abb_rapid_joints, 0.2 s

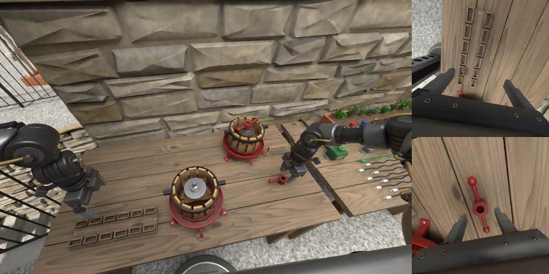R joints 82 51 -124 85 -49 -2 -147, 481 -456 71, 0 1 -100, -100 -3 0, 62. L joints 100 54 -120 126 -68 -8 73, 398 351 212, 0 0 -100, 100 7 0, 110. Torso joints 876. Base. Camera 130 -10 772, 68 -8 -73, -12 -99 0
T_ROB_R: MoveAbsJ [82.3,51.2,-124.5,85.4,-49.0,-1.6,-146.8], vmax, fine, tool0;
T_ROB_R: g_MoveTo 61.7;
T_ROB_L: MoveAbsJ [99.6,53.8,-120.3,125.9,-68.2,-8.3,72.8], vmax, fine, tool0;
T_ROB_L: g_MoveTo 109.8;
Set_torso [876.2];
Set_base [0.0,0.0,0.0];

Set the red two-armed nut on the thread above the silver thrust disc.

T_ROB_R: MoveAbsJ [82.2,51.2,-124.9,84.8,-48.4,-1.5,-149.0], vmax, fine, tool0;
Set_base [0.1,0.0,0.0];
